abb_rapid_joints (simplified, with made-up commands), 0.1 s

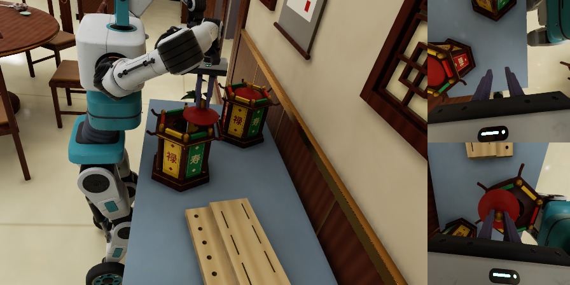R joints 140 45 -115 121 -55 84 -15, 342 -177 326, 2 0 -100, -99 13 -2, 23. L joints 142 38 -118 118 -51 80 149, 350 150 328, 0 0 -100, -99 13 0, 35. Torso joints 385. Base. Camera 98 -1100 834, 26 78 -57, 97 -22 15
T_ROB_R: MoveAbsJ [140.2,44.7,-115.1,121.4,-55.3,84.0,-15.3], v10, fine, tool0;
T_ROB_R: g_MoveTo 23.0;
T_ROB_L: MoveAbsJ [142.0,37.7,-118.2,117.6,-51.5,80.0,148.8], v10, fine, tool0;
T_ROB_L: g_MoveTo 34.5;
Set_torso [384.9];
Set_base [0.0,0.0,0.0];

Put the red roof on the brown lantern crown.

T_ROB_R: MoveAbsJ [141.1,44.3,-114.9,128.9,-54.4,80.0,-8.4], v300, fine, tool0;
T_ROB_R: g_MoveTo 0.2;
T_ROB_L: MoveAbsJ [142.0,37.7,-118.2,117.7,-51.6,79.9,148.8], v10, fine, tool0;
